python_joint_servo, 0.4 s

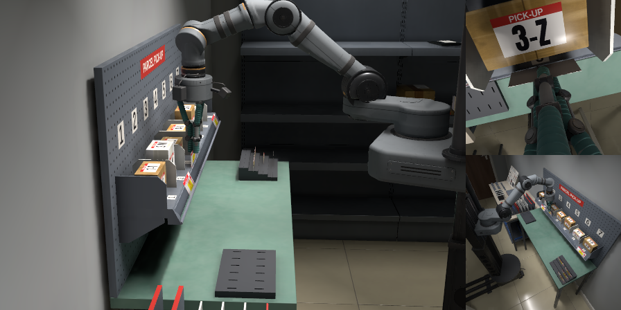R joints 4 -30 43 69 -23 79 -48, 627 182 241, 2 0 -100, 78 -62 1, 4. Torso joints 828. Camera -175 1602 706, 42 -86 -29, -90 -43 -1
arm.servo_j([0.078, -0.525, 0.749, 1.209, -0.402, 1.384, -0.840])
arm.gripper.move(0.004)
torso.move(0.828)

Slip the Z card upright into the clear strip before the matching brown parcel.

arm.servo_j([0.086, -0.534, 0.748, 1.226, -0.395, 1.364, -0.832])
arm.gripper.move(0.000)
